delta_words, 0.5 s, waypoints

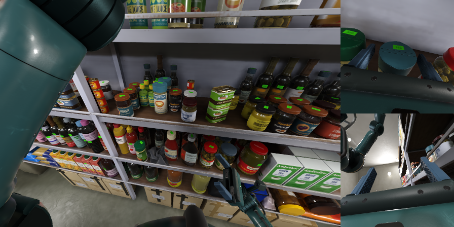R 172 392 215, -62 -75 23, 34 1 94, 100. L 174 -151 454, 19 21 96, 98 -2 -19, 94. Base. Head 10 35. Camera 1438, 0 57 82, 100 0 0

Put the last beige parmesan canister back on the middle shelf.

L right 0 close 49 B500500500
